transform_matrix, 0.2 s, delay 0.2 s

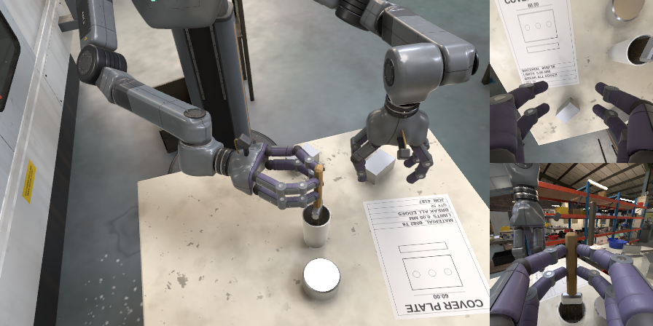R 727 422 218, 26 97 1, 97 -26 2, 15, tips 22 -17 176, 22 18 176, -22 17 176, -22 -17 175. L 642 578 162, 0 0 -100, 0 -100 0, 81, tips 22 50 176, 22 -50 175, -22 -50 175, -22 50 175. Camera 1231 419 872, -63 -16 -76, -12 99 -11
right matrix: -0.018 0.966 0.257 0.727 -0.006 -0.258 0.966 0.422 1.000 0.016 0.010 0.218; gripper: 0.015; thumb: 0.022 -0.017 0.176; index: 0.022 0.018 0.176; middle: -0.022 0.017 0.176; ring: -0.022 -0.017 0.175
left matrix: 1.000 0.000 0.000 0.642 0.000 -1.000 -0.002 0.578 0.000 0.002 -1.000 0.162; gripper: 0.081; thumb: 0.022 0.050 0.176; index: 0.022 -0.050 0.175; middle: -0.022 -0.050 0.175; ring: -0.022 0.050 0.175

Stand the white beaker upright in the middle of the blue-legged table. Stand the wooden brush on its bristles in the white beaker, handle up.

right matrix: -0.017 0.966 0.258 0.726 -0.007 -0.258 0.966 0.422 1.000 0.015 0.011 0.180; gripper: 0.000; thumb: 0.022 -0.007 0.172; index: 0.022 0.004 0.170; middle: -0.022 0.004 0.171; ring: -0.022 -0.006 0.171
